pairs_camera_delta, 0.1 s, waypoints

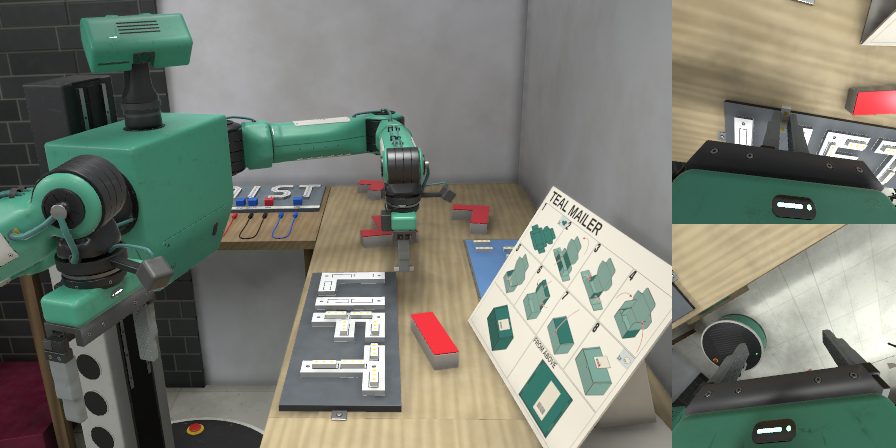R -243 168 700, 4 94 34, -35 33 -87, 110. L 140 82 1312, 5 94 34, -7 34 -94, 11. Base. Camera 606, -4 -94 -34

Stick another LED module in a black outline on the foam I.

R: position x=+0 y=+0 z=+0 rotation rx=-0.1 ry=+0.0 rz=+0.0 | L: position x=-63 y=+21 z=-26 rotation rx=-0.3 ry=+1.5 rz=+0.8 grip=-4 | base forward=+0 left=+0 turn_left=+0.0
